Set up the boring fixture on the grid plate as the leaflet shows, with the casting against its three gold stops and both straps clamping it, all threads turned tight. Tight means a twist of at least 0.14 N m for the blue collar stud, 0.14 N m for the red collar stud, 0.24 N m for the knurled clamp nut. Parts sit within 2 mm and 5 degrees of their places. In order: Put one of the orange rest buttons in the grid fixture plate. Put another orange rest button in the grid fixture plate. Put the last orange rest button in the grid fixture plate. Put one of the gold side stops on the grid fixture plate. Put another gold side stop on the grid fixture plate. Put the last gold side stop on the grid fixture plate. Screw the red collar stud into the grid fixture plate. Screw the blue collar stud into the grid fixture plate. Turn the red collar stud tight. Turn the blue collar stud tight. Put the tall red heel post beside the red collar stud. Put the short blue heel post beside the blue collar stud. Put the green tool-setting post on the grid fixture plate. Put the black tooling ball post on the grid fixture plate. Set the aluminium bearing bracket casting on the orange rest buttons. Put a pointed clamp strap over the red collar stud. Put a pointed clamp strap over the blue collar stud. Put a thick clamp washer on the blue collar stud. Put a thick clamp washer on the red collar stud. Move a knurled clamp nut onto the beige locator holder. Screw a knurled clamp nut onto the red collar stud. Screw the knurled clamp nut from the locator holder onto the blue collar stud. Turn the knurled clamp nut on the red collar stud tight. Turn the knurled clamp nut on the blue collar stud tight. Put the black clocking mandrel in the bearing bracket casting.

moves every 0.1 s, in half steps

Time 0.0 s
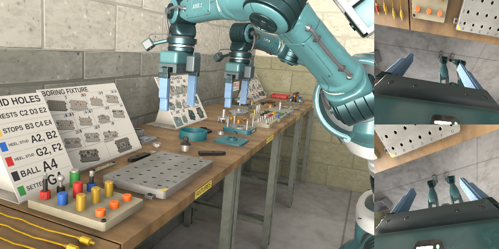C512 R540545542500600501552499586110e593500593 L496537474500600501551500586110e533482409

hold
hold
L498500496
L497500490498498502500
L494500481498496504500
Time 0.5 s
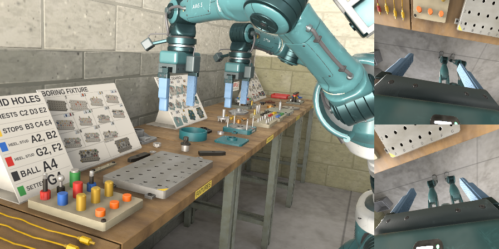C512 R540545542500600501552499586110e593500593 L496537472499600500550501586110e533482408

L493500473498494504500e513494487
L494502465496492504500e518492484
L492500461495490506500e520492482
L491502455495490506500e521496478
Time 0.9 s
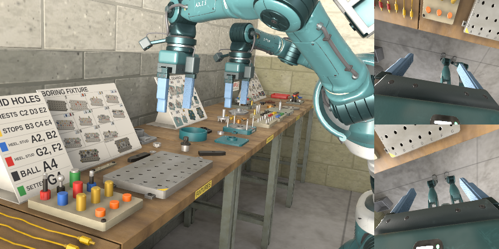C512 R540545542500600501552499586110e593501593 L494537465496600497545504589110e537481405

L492502447493488505500e523496474
L493506439493486505500e525498471
L495508435493486505500e530500467
L497510431495486506500e534502465
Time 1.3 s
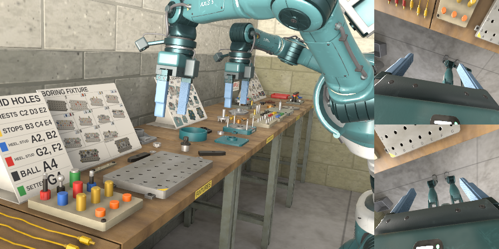C512 R540545542500600501552499586110e593500593 L493539452492599493536510593110e542481398

L502512430496484504500e534506465
L504516428496484504500e534510464
L508522428496484502500e532514463
L512526429496484502500e534516462
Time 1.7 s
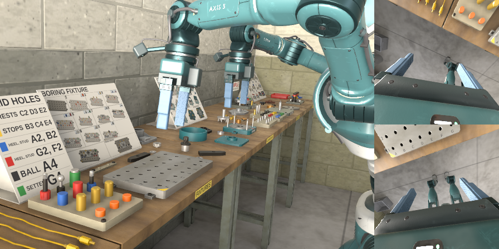C512 R540545542500600500552499586110e594500593 L494543437491599490525512596110e549483390

L517532433496484500500e534520464
L521538438498486500500e532526463
L524544444500488498500e532532463
L525548452500490496500e528536465
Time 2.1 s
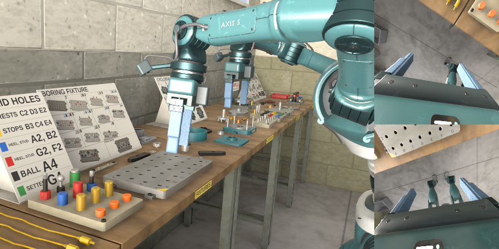C512 R540545542500600501552499586110e593500593 L498551425493599489516512598110e556489382

L528552463502492496500e523540470
L531554473503494494500e521542470
L532558481503496494500e515550473
L531560491505498494500e513548477
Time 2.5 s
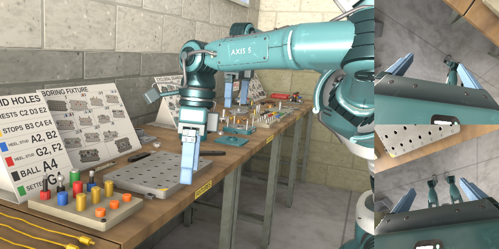C512 R540545542500600501552499586110e593500593 L504563420497600491512509599110e561498376

L532560503505502494500e510550479
L533558514505504494500e504550484
L532554520505506494500e499550488
L531552526507508495500e497548492
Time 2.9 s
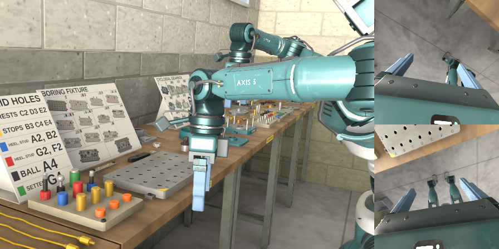C512 R540545542500600501552499586110e594501593 L511575423500600495516505599110e562508373

L531548532507510495500e495546493
L528544537506512497500e488540501
L526538539504514496500e486536500
L526534539504514498500e483534504
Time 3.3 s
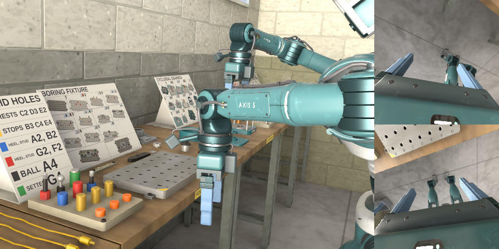C512 R540545542500600501552499586110e594501593 L516583430503600498524501597110e560517372

L526530539504514498500e484534502
L524526539504514500500e481528506
L522522537502516500500e479520508
Re500500500 L522518535502516500500e483518508
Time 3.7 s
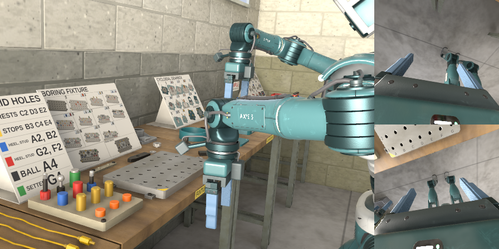C512 R540545542500600501552499586110e593501593 L521589439503600500536499593110e556523373

L521516530502514500500e487516509
L517512528502512502500e487510509
L515512524500512502500e487508509
L514508522500512502500e489508507
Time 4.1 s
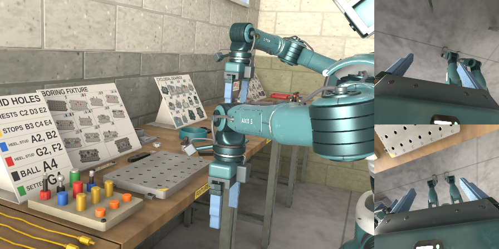C512 R540545542500600501552499586110e594501593 L525592444501600500544499590110e553525375

L512506517500510502500e491506507
L510504515500508500500e493506505
L509504513500508500500
L507504509500506502500
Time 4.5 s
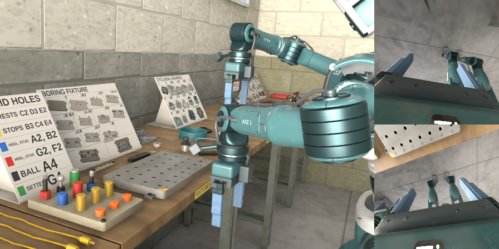C512 R540545542500600501552499586110e593500593 L527593447500600500550500587110e551526376

L507504507500504502500
L504502504500504500500
L502500502
hold
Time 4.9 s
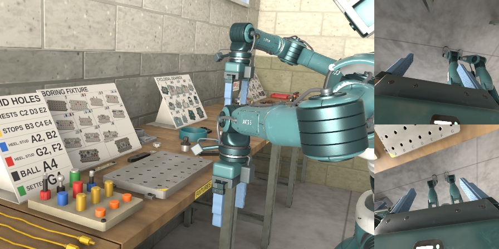C512 R540545542500600501552499586110e593500593 L528593448500600500551500586110e550526377

hold
hold
B505499501
B515498502
B527497504
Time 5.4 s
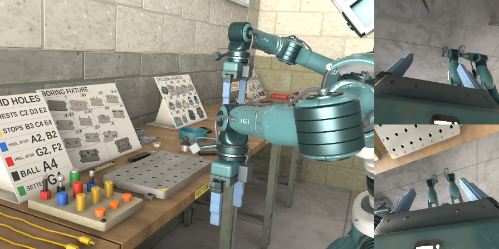C512 R538544544500600501551499586110e591500595 L525593450500600500551500586110e548526378

L498502504500500500500 B538496505
B548494507
B556493508
B563493509
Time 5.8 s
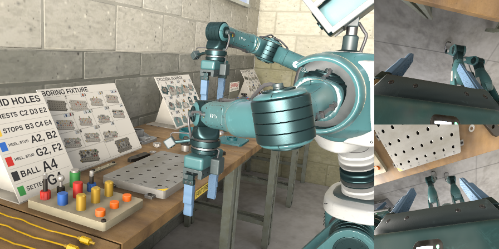C512 R523544553500600501550499587110e574500605 L512593459499600500549500587110e535526388

B566492509
B569492510
B568492510
B566493509
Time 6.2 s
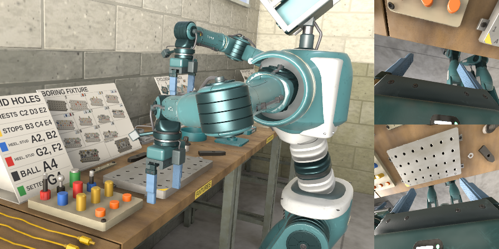C512 R495545569500600501547499588110e549500621 L487593474500600500547500588110e515526403

B561493509
B554494508
B546494507
B536495505
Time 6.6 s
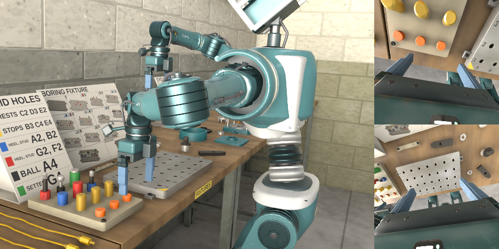C512 R475545579500600501545499589110e527500633 L470593485500600500545500589110e499526414

B526497504
B514499502
hold
hold
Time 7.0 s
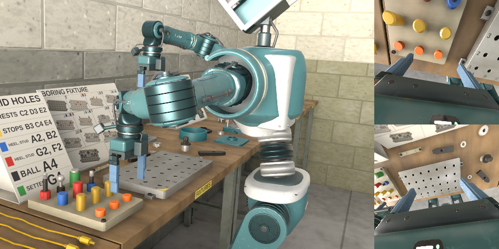C512 R471545582500600501545499589110e520500637 L466593487500600500544500590110e493526418

hold
hold
hold
hold
hold
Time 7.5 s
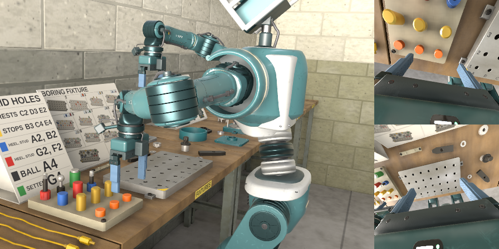C512 R471545582500600501545499589110e520500637 L466593487500600500544500590110e494526417

hold
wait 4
R505490507 L500504502500500500460
R516480520500500500460 L498508504500502500460
R541482549500500500460 L498510504500502500460
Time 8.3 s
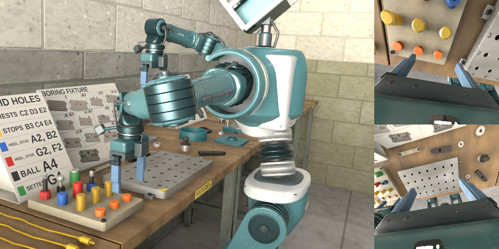C512 R473542584500600501545499589102e522500638 L466594487500600500545500589095e493526418

R566494578500500500460 L498510504500500500460
R584500598500500500460 L498510504500500500460
R589500602500500498461 L498510504500500500460
R591500605e615518573 L498510502500500500464
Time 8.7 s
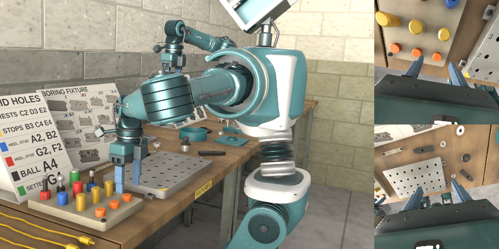C512 R491542604500600501545500589066e539502654 L465596488500600500545500589059e491526419

R591500607e624520564 L498510502
R593500607e631528555 L498510504
R591502607e630532540 L498510504
R589514604e630536526 L500518502
